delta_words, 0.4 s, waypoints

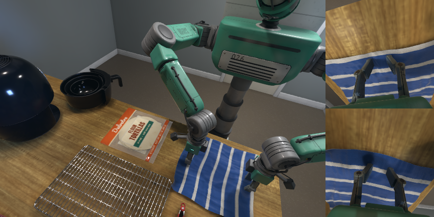R 150 617 357, 0 100 0, 42 0 91, 36. L 366 622 257, 0 100 0, -41 0 -91, 34. Base. Camera 634, 4 69 72, 100 -6 0

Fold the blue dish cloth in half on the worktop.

R left 3 down 6 near 1 ccw 1 close 19 L left 1 down 4 away 2 close 10
